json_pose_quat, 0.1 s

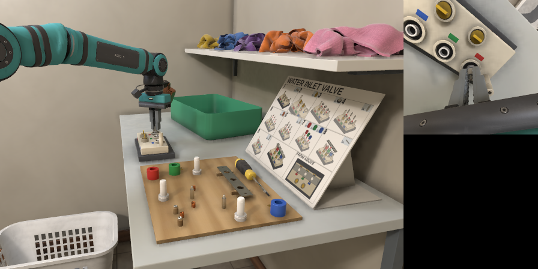R 813 352 77, 0 0 -100, -52 86 0, 8. Camera 323 -680 376, 54 80 -28, 83 -56 -1
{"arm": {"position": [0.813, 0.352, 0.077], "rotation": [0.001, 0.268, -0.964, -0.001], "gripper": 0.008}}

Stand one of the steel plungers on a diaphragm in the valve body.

{"arm": {"position": [0.812, 0.352, 0.077], "gripper": 0.021}}
